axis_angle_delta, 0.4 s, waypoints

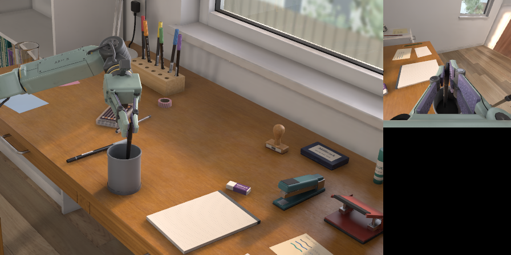R 631 218 178, 31 -88 -35, -94 -35 4, 10. Camera 860 -1062 838, -6 89 -45, 99 9 5

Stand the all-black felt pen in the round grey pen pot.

position: -0.3 1.4 -5.2; rotation: 0.85 0.46 0.25 1.0; gripper: 0.0
